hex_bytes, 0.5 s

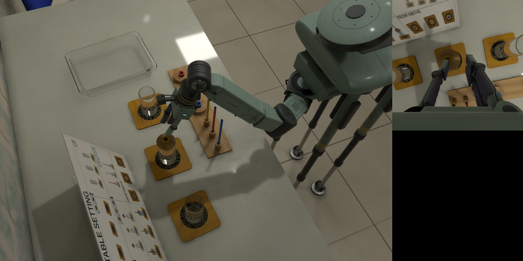R -74 1006 640, -39 92 -8, -16 2 99, 36. Base. Camera 2236, 1 85 53, 100 -2 0

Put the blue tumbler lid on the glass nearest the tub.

5A2C9E76F7DB85D8CFAB9800800800
